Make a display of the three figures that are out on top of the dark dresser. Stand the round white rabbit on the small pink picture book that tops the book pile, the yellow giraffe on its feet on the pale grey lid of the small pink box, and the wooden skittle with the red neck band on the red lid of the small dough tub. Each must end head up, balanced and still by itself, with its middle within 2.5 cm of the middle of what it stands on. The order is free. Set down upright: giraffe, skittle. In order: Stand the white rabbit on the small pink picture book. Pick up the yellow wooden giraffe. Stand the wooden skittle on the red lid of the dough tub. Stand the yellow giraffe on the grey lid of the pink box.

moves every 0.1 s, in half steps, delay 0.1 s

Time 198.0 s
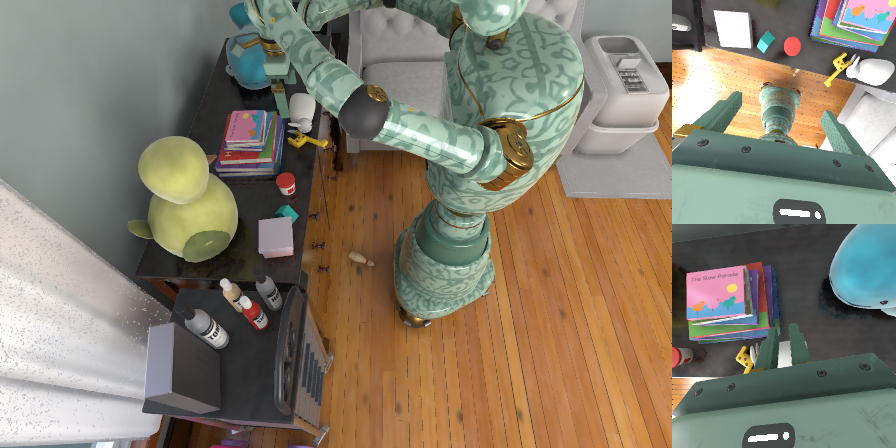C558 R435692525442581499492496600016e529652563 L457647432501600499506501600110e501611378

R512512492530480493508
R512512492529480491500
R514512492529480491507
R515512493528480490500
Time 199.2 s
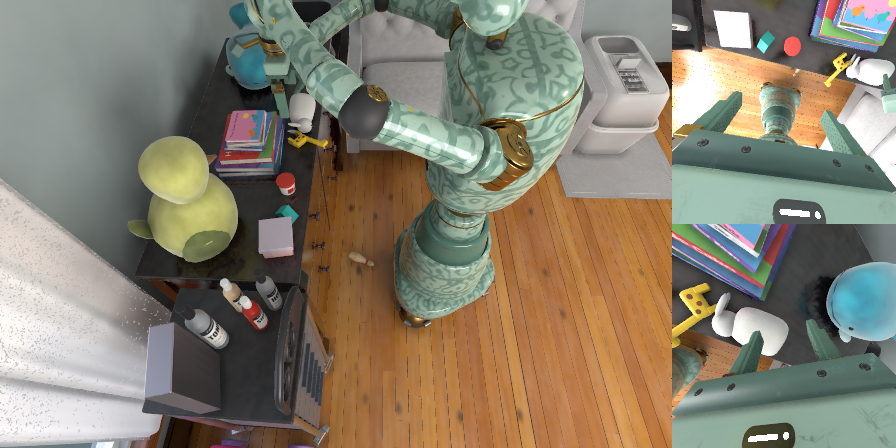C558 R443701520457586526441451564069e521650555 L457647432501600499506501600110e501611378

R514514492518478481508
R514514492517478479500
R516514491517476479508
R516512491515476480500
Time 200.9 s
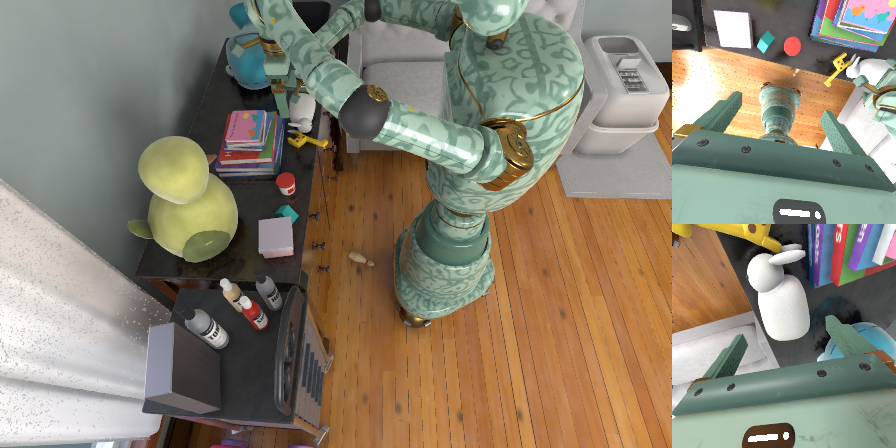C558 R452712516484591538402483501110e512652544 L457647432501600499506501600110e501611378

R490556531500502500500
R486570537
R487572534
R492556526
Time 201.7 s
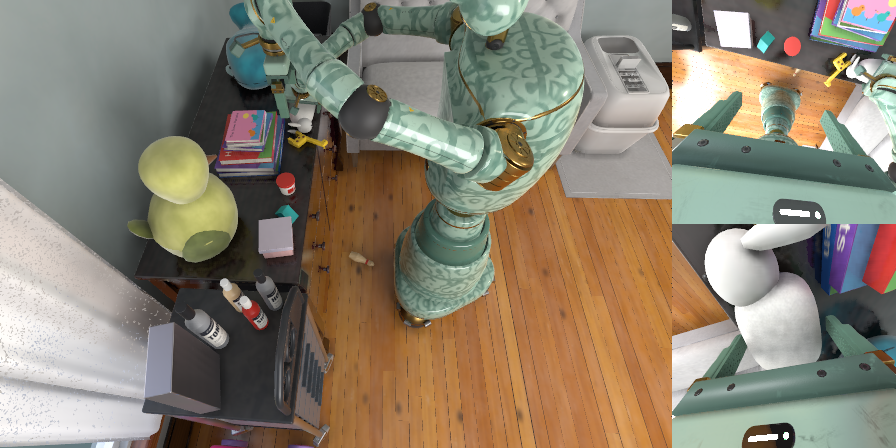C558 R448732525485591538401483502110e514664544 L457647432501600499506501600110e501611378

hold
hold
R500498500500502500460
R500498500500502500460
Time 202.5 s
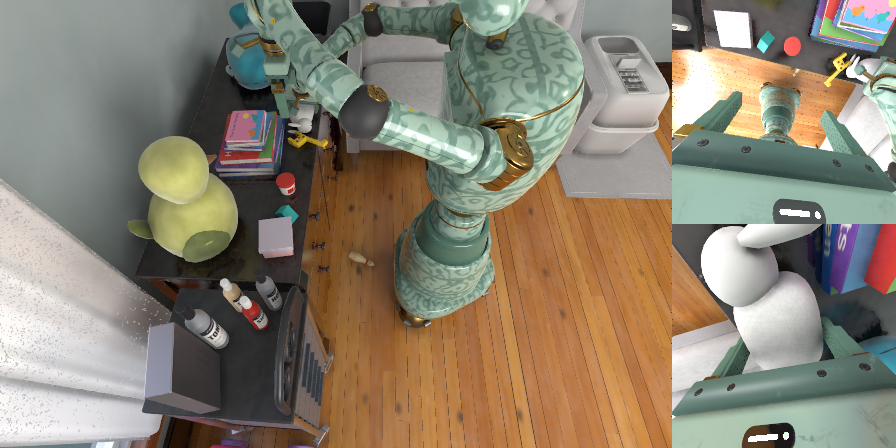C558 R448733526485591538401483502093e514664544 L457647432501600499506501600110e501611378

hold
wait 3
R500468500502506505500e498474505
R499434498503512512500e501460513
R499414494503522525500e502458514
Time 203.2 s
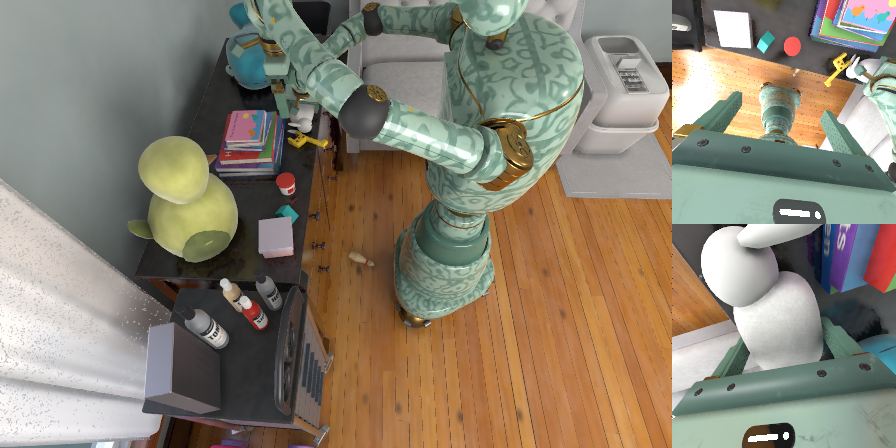C558 R448731525484591539402481503093e514662545 L457647432501600499506501600110e501611378

R499412487503530536500
R496416482501534541500
R493420475498532545500
R493426464494530546500
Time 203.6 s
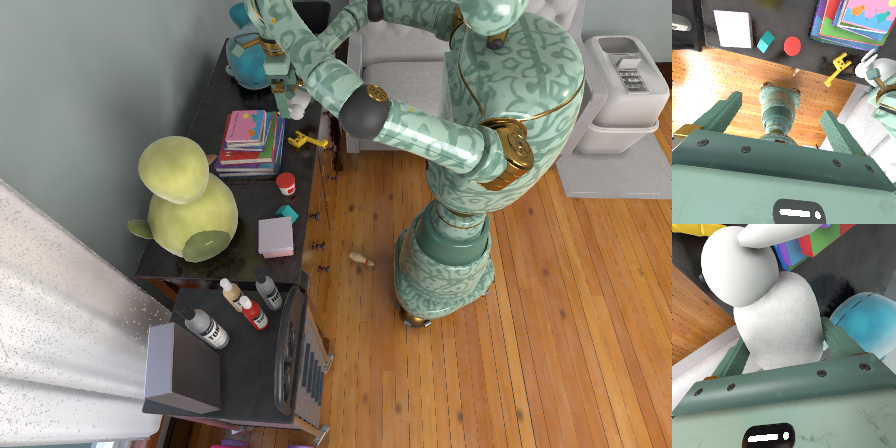C558 R448714524472586544410461519093e515654548 L458647432501600499506501600110e501611378

R491432456490528546500
R485442447486524546500
R478452442481522546500
R470464439477520546500
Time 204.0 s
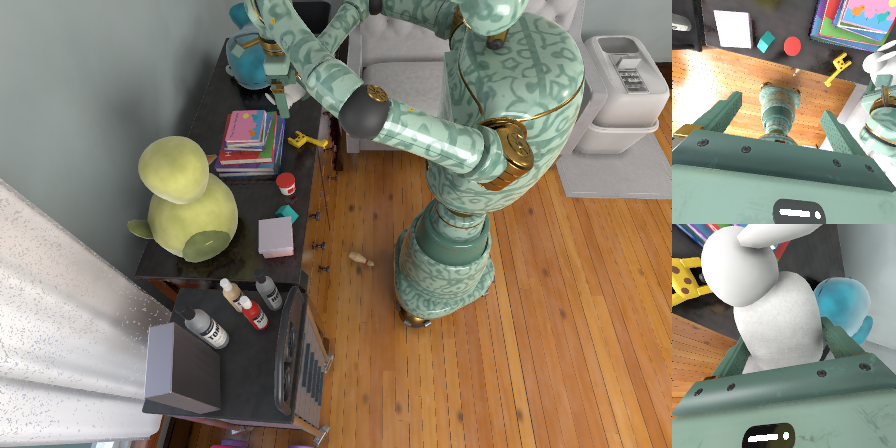C558 R445697513451574547439433542093e513648546 L458647432501600499506501600110e501611378

R462472436475518546500
R457480438472516545500
R450488443467512543500
R445494450464510542500
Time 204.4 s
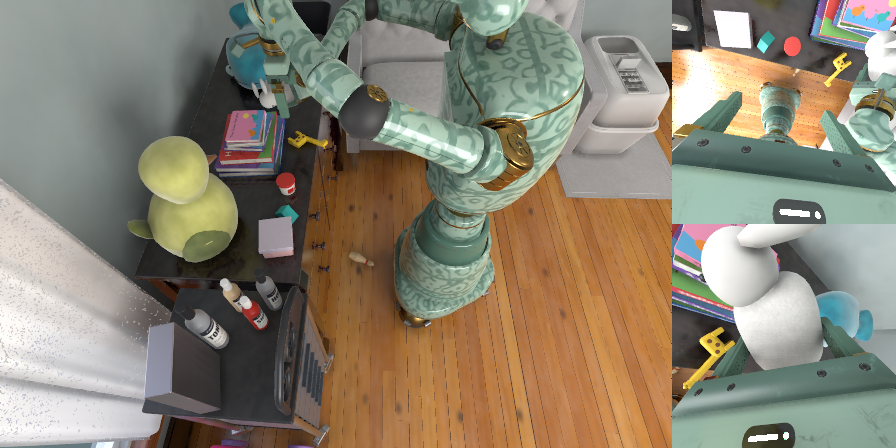C558 R437691500434563542471428562093e509649539 L457647432501600499506501600110e501611378

R443500455463508541500e490526478
R440504463461506540500e495526485
R436506470457504537500e496530486
R437508478456502535500e500532491
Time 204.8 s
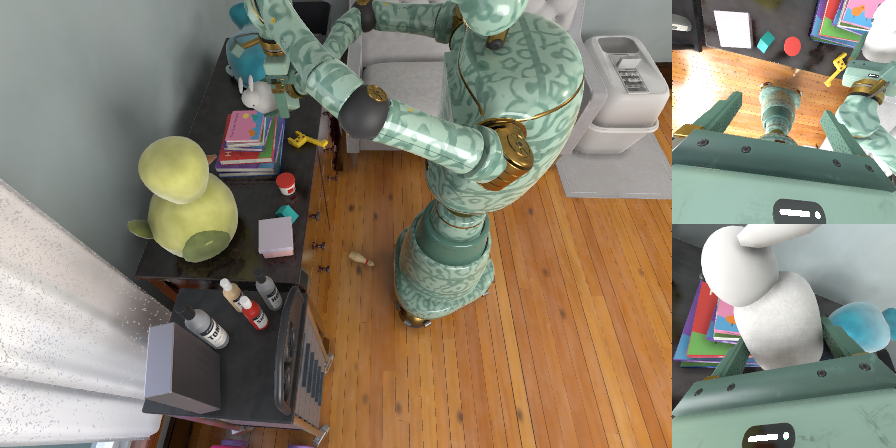C558 R426691491421552533494440580093e507655534 L457647432501600499506501600110e501611378

R438510484454500534500e501534493
R439514490452498530500e505534496
R445522494452496526500e505538496
R458526499460496522500e508536499
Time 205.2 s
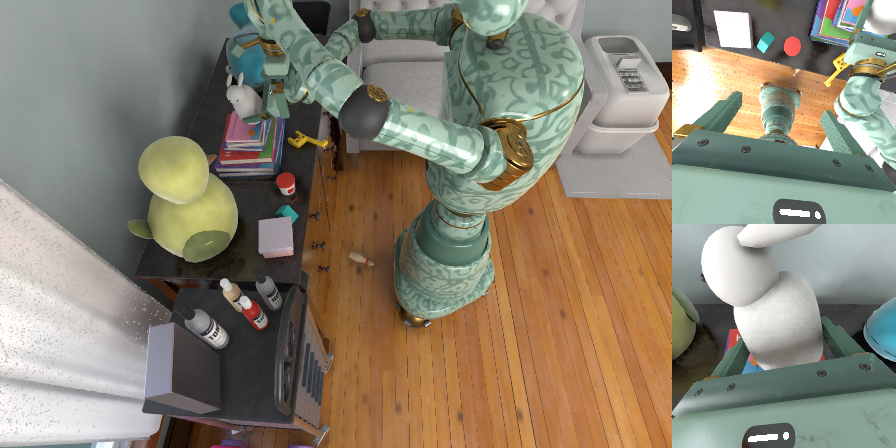C558 R410694486409538517508476597093e506662531 L457647432501600499506501600110e501611378

R472530502470496516500
R487518501482496508500
R499506503
hold
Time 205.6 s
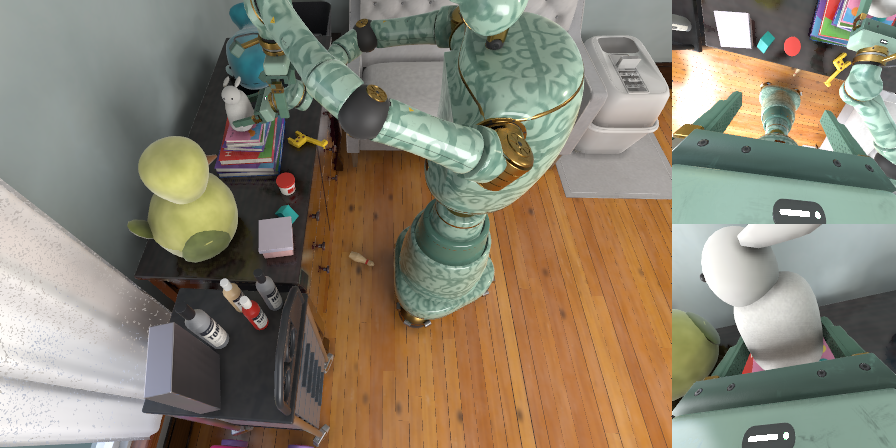C558 R403699485405530506507500600093e507668530 L457647432501600499506501600110e501611378

hold
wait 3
R501498502
hold
hold
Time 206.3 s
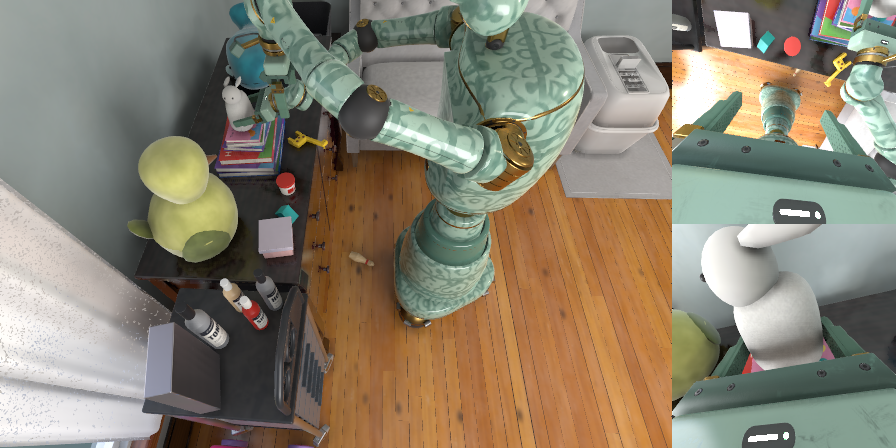C558 R403699486405530506506500600093e508669530 L457647432501600499506501600110e501611378

hold
R502500499
R502506499
R502510499
R502510499
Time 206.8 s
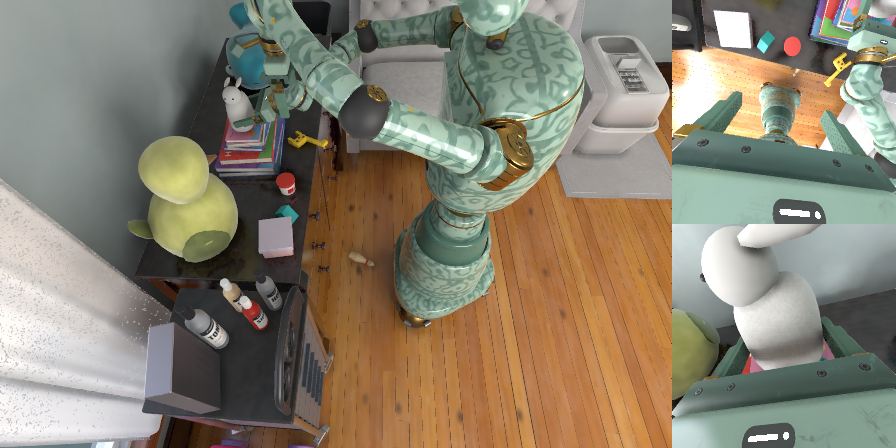C558 R403700486405530506506500600093e508669530 L457647432501600499506501600110e501611378

R502508499
R502506499
R503508501
R500498500500500500500
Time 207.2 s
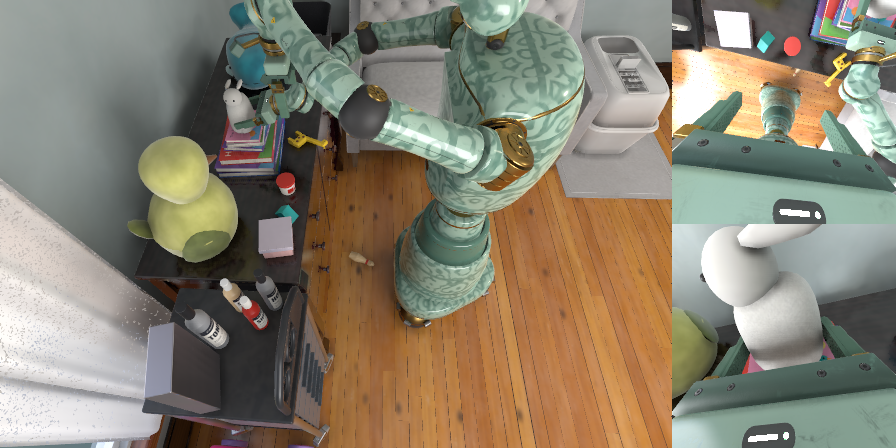C558 R403701486404529506506500600093e508670530 L458647432501600499506501600110e501611378

R500498500
hold
hold
hold
hold
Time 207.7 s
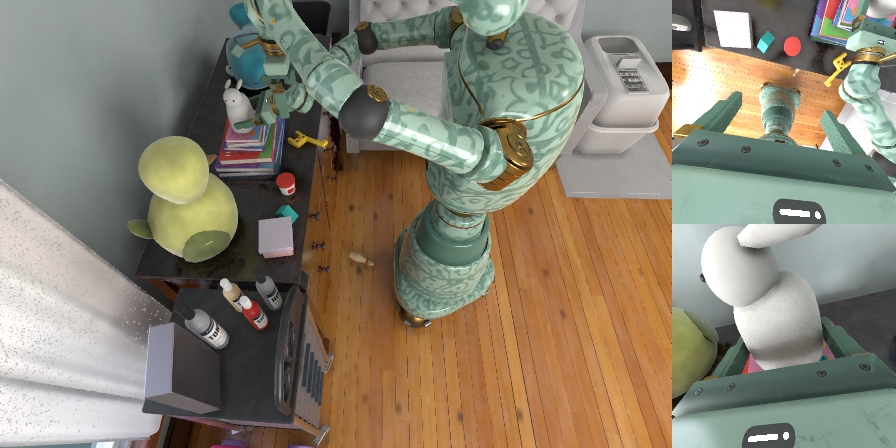C558 R403701486405529506506500600093e508670530 L457647432501600499506501600110e501611378

R503498501500500500517
hold
hold
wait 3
R536488497 L512526482501510502500
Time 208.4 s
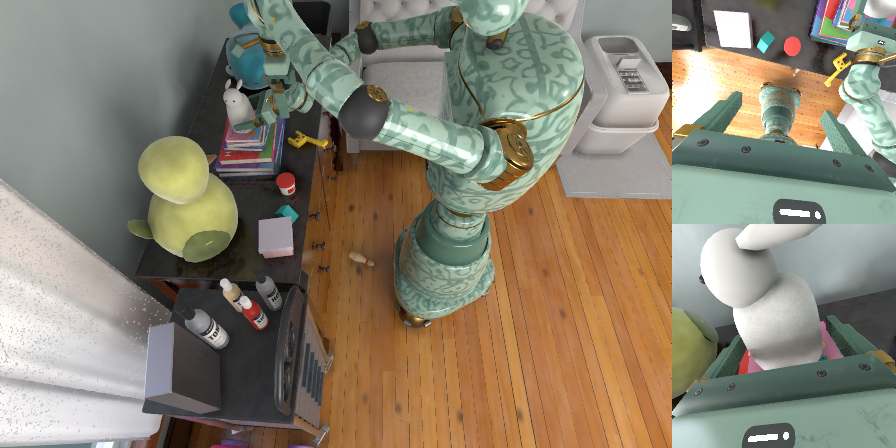C558 R403701486405529506506500600110e508670530 L457647432501600499506501600110e501611378

R573480491 L521554464502522505500
R589478489504500500500e526504548 L529572452502530505500
R591480488513498501496e522502540 L531580447502534505500
R583486489523496503500e519504529 L531584447502534505500
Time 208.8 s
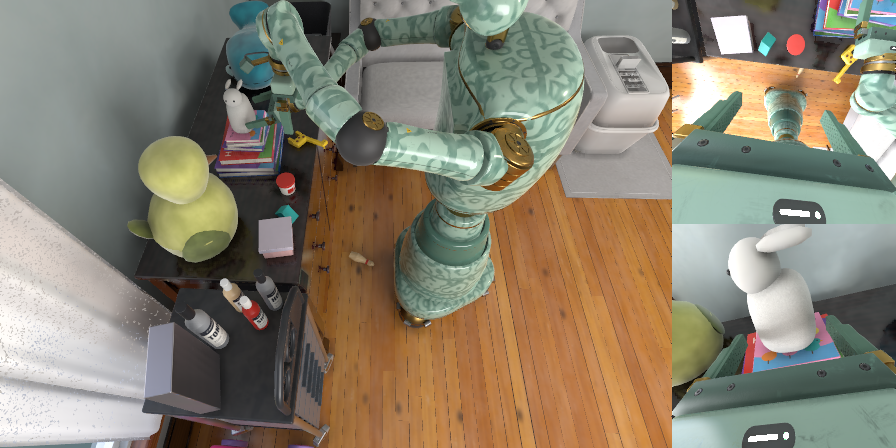C558 R416698484405529506506499600110e512671538 L461657426498600500520500598110e499618365

R571494488533494505490e513502518 L531586447502534505500
R566498486536492506500 L531586447502534505500
R564502487537494505494 L531586447502534505500
R564508487537494505500 L531586447502534505500
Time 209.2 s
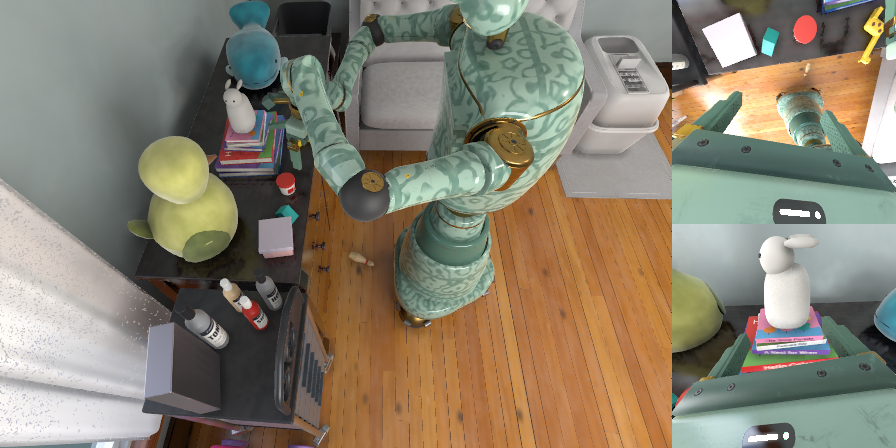C558 R432697482403525507501477597100e515672543 L468676414494600504546500589110e501634347

R564516487537494503495 L532586449502534504500
R562520487537496503500e504518494 L532586449502534504500
R560524488537496505494e502520490 L530588449502534505500
R559528489539496504500e506526489 L530588449502532505500
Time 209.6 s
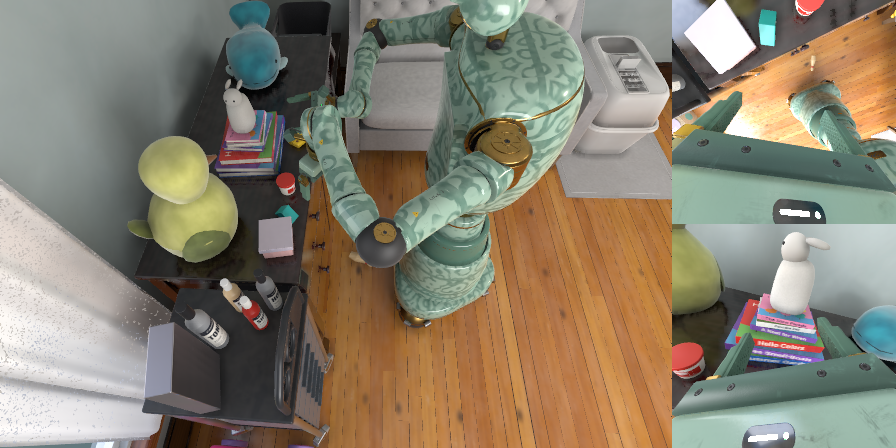C558 R444699479403521509499455589089e517676543 L474693404492599507565500576110e508650332

R558534492538498503494e508530488 L531588451503534503500
R555538495537498503500 L531590451503534503500
R551540497537498503495 L529592452504534505500
R550540499537498503500 L528592455504534505500
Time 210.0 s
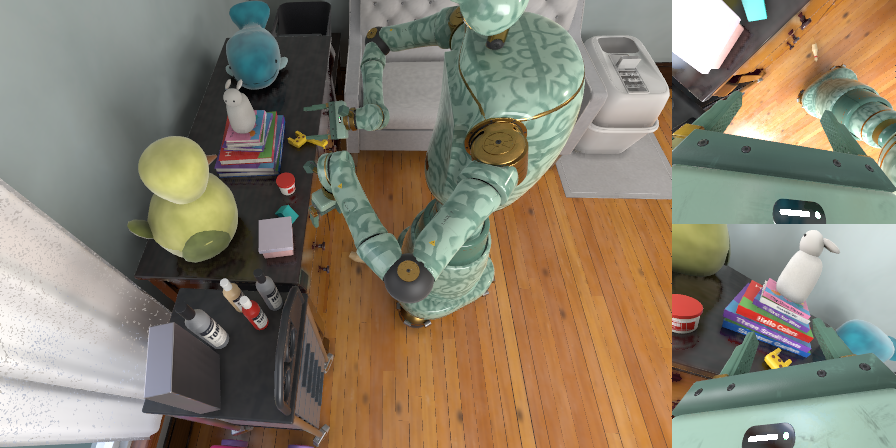C558 R459707477402515512498429570077e519682541 L482715392492599514584500554110e521663321

R549544502538498503494 L527592457505534502500
R547546507538498501500 L527594462505534502500
R544548511536500502494e512526492 L524596465505536502500
R541548514537500503500 L518598472505534502500
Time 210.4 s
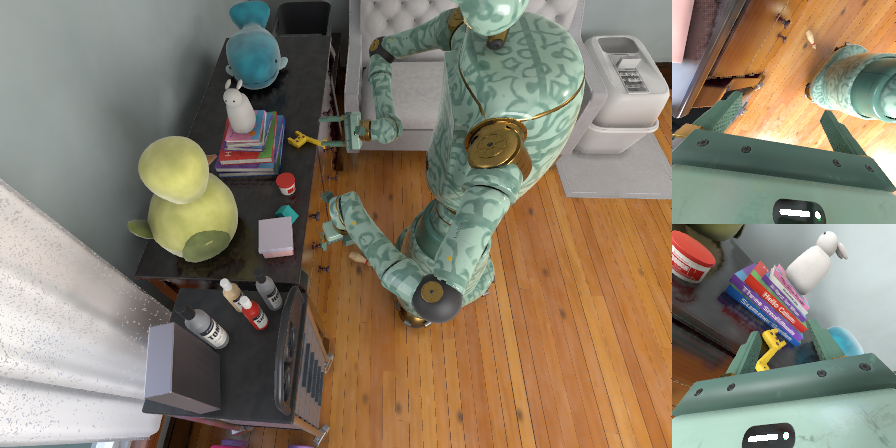C558 R469717478401509513498412547066e522689539 L488736383494598520595500530110e533670315

R538550516536500502495 L514594478505532502500
R533552520538502501500 L510578489503526503500
R525552522536502502495 L505560496503520501500
R512552521533502501500 L502534499
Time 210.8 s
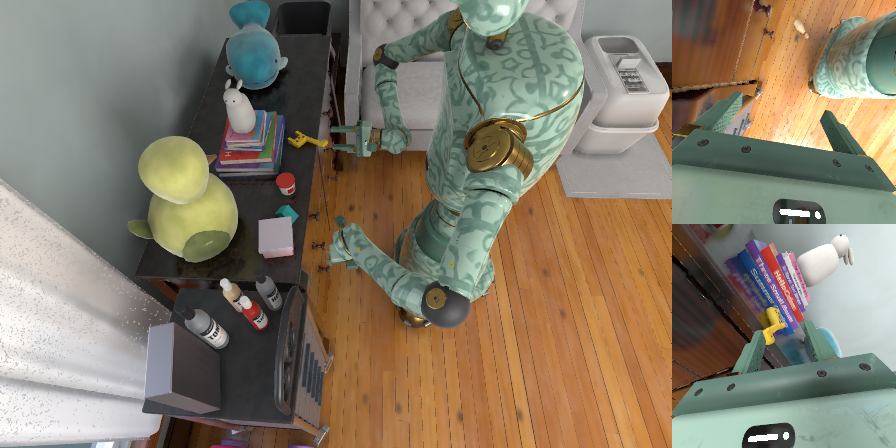C558 R477726480401504515499403525055e526695538 L491754378498597525600500509110e537676315

R501546517529502500500e500510485 L502510499500504500500
R498526510518500501500
R499508503506500499500
hold
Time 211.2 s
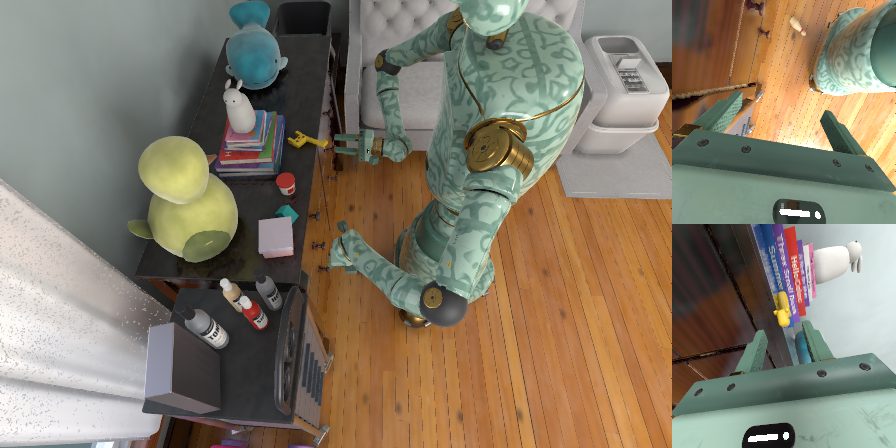C558 R479737484401499516501400500050e527697535 L491761378500597526600500502110e537678316

hold
R472498502
R448496506
R448496506
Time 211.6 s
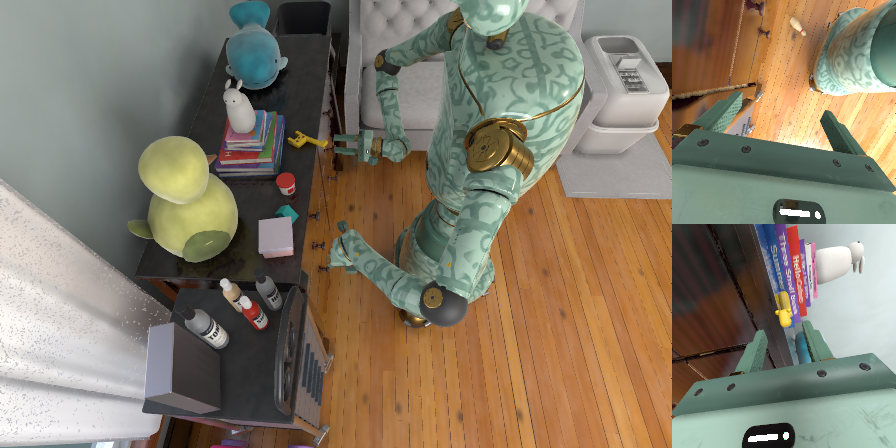C558 R476737485401500516500400500050e526696535 L492761378500597526600500502110e537678316

R465498505
R479500503
R490500502e489490496
hold
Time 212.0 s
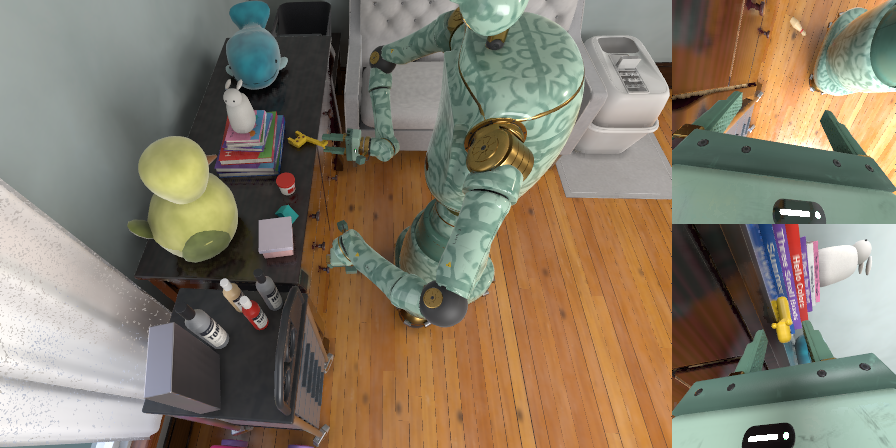C558 R468737486401500517501400500050e522693534 L491761378500597526600500502110e537678316

hold
hold
R500498500500500500460
R500498500500500500460
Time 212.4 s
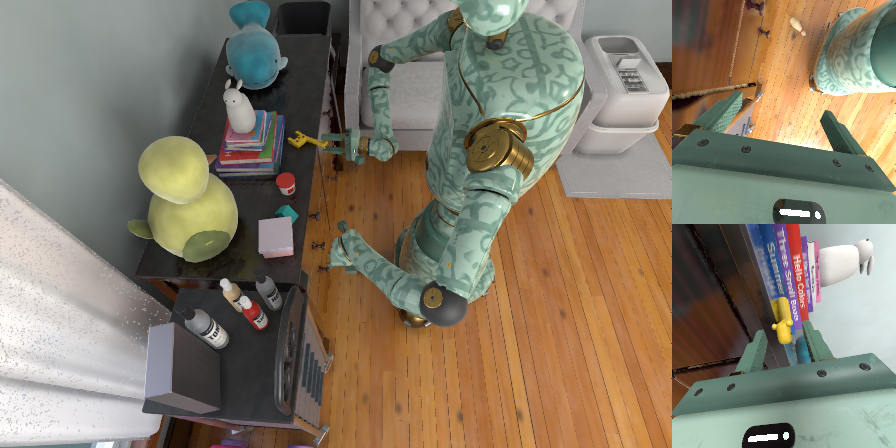C558 R467737486401500516500400500050e521692533 L491761378500597526600500502110e537678316

R500500500500500500460
R500500500500500500483
hold
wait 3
R502482499499500498500
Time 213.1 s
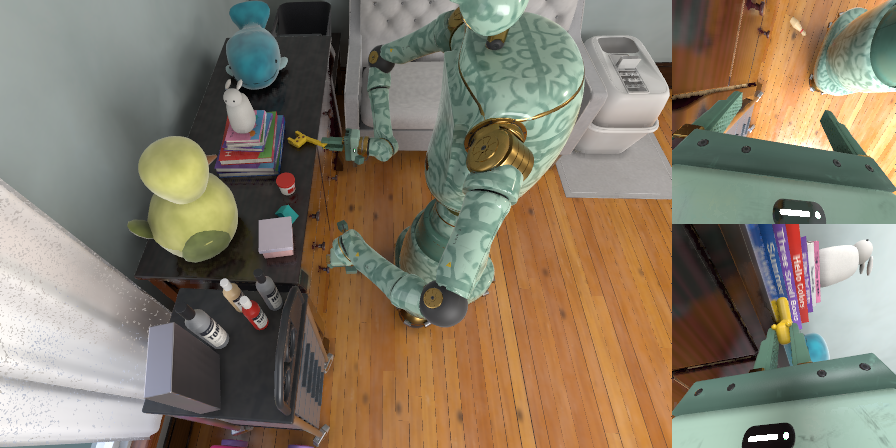C558 R467737486401500516500400500017e521692533 L491761378500597526600500502110e537678316

R503464501499500494500
R503456503497500484500
R504456505496500477500
R506462504496500477500e491454528
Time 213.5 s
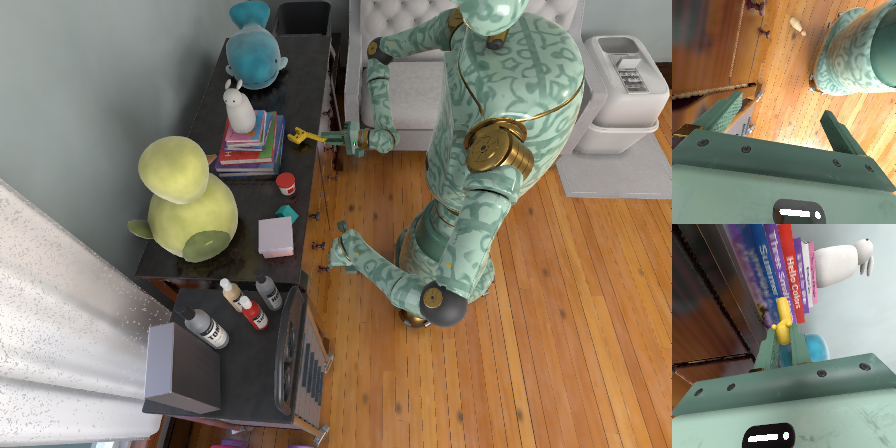C558 R468730486402509516491400502017e520688537 L491761378500597526600500502110e537678316

R508470503496500482500e492462521
R505482502498500490500
hold
R500498500500500500500
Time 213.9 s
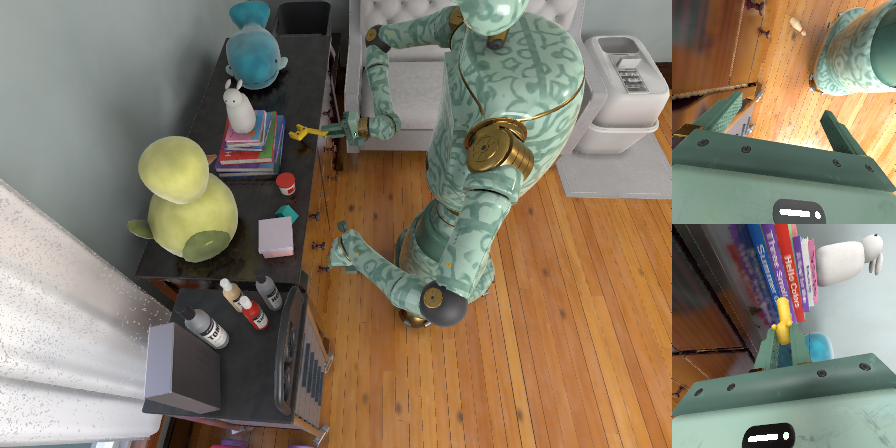C558 R469724487403521516480402504017e519680542 L492761378500597526600500502110e537678316

hold
R505498502500498500500
R525494506503488501500
R547486512506476499500
R562484516508468499500e525460555 L501498502
